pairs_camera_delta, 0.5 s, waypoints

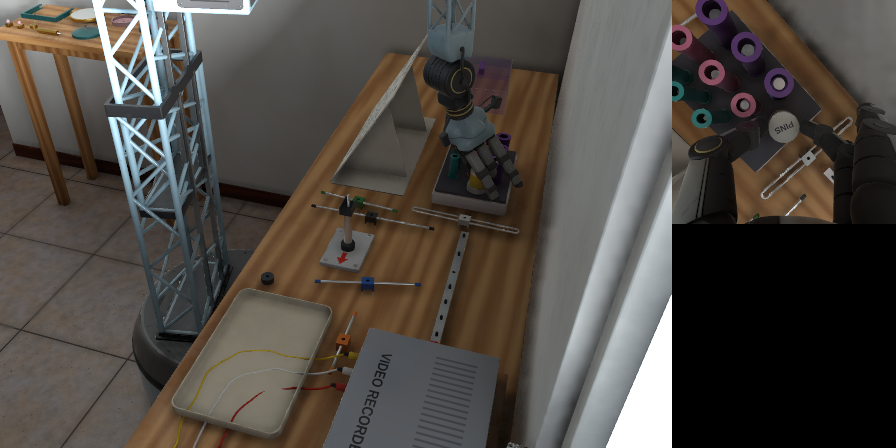R 338 -132 1541, 37 65 66, 44 51 -74, 39, tips 0 -32 176, 30 103 174, 0 30 178, -30 95 176. Camera 937, 0 -79 -61

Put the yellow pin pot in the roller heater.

position x=+3 y=-41 z=-10 rotation rx=+0.0 ry=+0.9 rz=+1.2 grip=+17 thumb thumb_x=+0 thumb_y=-10 thumb_z=+0 index index_x=+0 index_y=+14 index_z=-10 middle middle_x=+0 middle_y=+10 middle_z=+0 ring ring_x=+0 ring_y=+16 ring_z=-9
